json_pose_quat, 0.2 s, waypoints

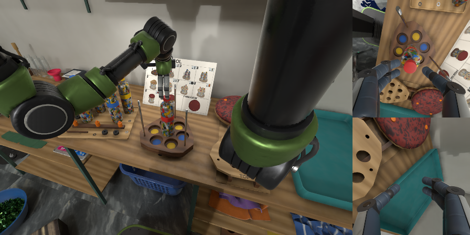R 530 -483 217, 52 -30 -80, 69 -40 60, 45, tips 0 -32 146, 12 30 147, -12 30 147. L 507 0 264, -2 -1 -100, 98 21 -2, 45, tips 0 32 145, 12 -30 147, -12 -30 147. Base. Camera -35 -180 604, 74 18 -64, 24 -97 0
{"right": {"position": [0.530, -0.483, 0.217], "rotation": [0.275, 0.820, 0.476, 0.160], "gripper": 0.045, "thumb": [0.000, -0.032, 0.146], "index": [0.012, 0.030, 0.147], "middle": [-0.012, 0.030, 0.147]}, "left": {"position": [0.507, 0.000, 0.264], "rotation": [0.004, -0.627, -0.779, 0.009], "gripper": 0.045, "thumb": [0.000, 0.032, 0.145], "index": [0.012, -0.030, 0.147], "middle": [-0.012, -0.030, 0.147]}, "base": [0.000, 0.000, 0.000]}

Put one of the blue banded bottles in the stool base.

{"right": {"rotation": [0.276, 0.820, 0.476, 0.159], "gripper": 0.046, "index": [0.012, 0.031, 0.147], "middle": [-0.012, 0.031, 0.147]}, "left": {"position": [0.517, 0.032, 0.280], "rotation": [0.004, -0.601, -0.799, 0.009], "index": [0.012, -0.031, 0.146], "middle": [-0.012, -0.031, 0.147]}}
